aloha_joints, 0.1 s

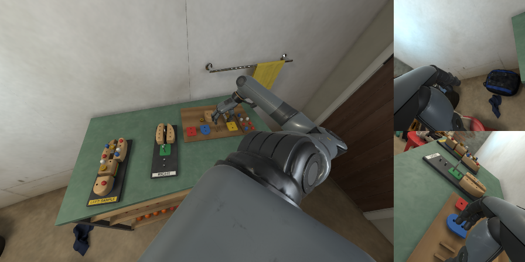R joints -37 54 41 105 99 -82 -66, 301 -558 103, 0 0 -100, 69 72 0, 63, tips 16 7 123, 27 86 125, 6 87 124, -13 40 66. L joints -10 63 45 133 75 -98 20, 414 443 356, 0 0 -100, -100 0 0, 96, tips 17 13 122, 29 -106 123, 6 -107 125, -18 -107 121. Torso joints 660. Base. Head -52 50. Camera 97 -61 630, 39 -51 -77, -79 -61 0
[-0.172, 1.093, 0.780, 2.316, 1.306, -1.712, 0.345, 1.00, 0.017, 0.013, 0.122, 0.029, -0.106, 0.123, 0.006, -0.107, 0.125, -0.018, -0.107, 0.121, -0.646, 0.941, 0.708, 1.829, 1.725, -1.427, -1.150, 0.65, 0.016, 0.007, 0.123, 0.027, 0.086, 0.125, 0.006, 0.087, 0.124, -0.013, 0.040, 0.066, 0.660, 0.000, 0.000, 0.000, -0.911, 0.873]

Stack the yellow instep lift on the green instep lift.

[-0.172, 1.094, 0.779, 2.316, 1.305, -1.712, 0.346, 1.00, 0.017, 0.013, 0.122, 0.029, -0.106, 0.123, 0.006, -0.107, 0.125, -0.018, -0.107, 0.121, -0.617, 0.959, 0.729, 1.632, 1.748, -1.498, -1.316, 0.66, 0.017, 0.007, 0.123, 0.027, 0.086, 0.125, 0.006, 0.087, 0.124, -0.013, 0.040, 0.066, 0.660, 0.000, 0.000, 0.000, -0.911, 0.873]
